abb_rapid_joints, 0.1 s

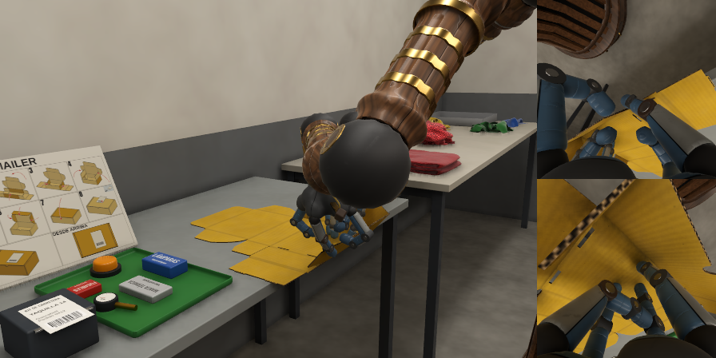R joints 39 69 -123 110 58 -58 -7, 496 -39 811, 1 21 -98, -1 98 21, 0, tips 0 33 123, 31 6 189, -1 35 190, -30 4 189. L joints 86 51 -126 129 46 -82 -35, 395 189 841, 0 -21 -98, 0 98 -21, 15, tips 0 0 178, 34 0 132, 0 -34 132, -35 0 132. Torso joints 456. Base. Camera -124 1105 1255, 59 -77 -23, -80 -60 -2
T_ROB_R: MoveAbsJ [39.1,68.6,-122.8,110.4,57.7,-57.8,-7.0], vmax, fine, tool0;
T_ROB_R: g_MoveTo 0.0;
T_ROB_R: Set_thumb [0.0,33.2,123.5];
T_ROB_R: Set_index [31.4,5.8,189.1];
T_ROB_R: Set_middle [-0.7,35.2,190.1];
T_ROB_R: Set_ring [-30.5,3.9,189.5];
T_ROB_L: MoveAbsJ [86.2,51.3,-126.2,128.9,45.8,-82.0,-35.4], vmax, fine, tool0;
T_ROB_L: g_MoveTo 15.1;
T_ROB_L: Set_thumb [0.0,0.3,178.4];
T_ROB_L: Set_index [34.0,0.0,131.9];
T_ROB_L: Set_middle [0.0,-34.4,131.8];
T_ROB_L: Set_ring [-34.5,0.1,131.7];
Set_torso [456.3];
Set_base [0.0,0.0,0.0];

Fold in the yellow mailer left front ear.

T_ROB_R: MoveAbsJ [38.8,68.0,-123.3,109.4,57.5,-57.4,-7.2], vmax, fine, tool0;
T_ROB_R: Set_thumb [0.0,34.1,121.4];
T_ROB_R: Set_index [32.0,4.8,188.8];
T_ROB_R: Set_middle [-0.7,32.2,189.9];
T_ROB_R: Set_ring [-31.8,3.2,189.8];
T_ROB_L: MoveAbsJ [79.9,49.4,-117.7,123.5,49.6,-84.1,-37.8], vmax, fine, tool0;
T_ROB_L: g_MoveTo 14.5;
T_ROB_L: Set_thumb [0.0,-0.8,178.4];
T_ROB_L: Set_index [34.1,0.1,131.8];
T_ROB_L: Set_middle [0.0,-34.6,132.6];
T_ROB_L: Set_ring [-34.7,0.0,131.7];
Set_torso [455.3];
Set_base [-0.1,0.0,0.0];
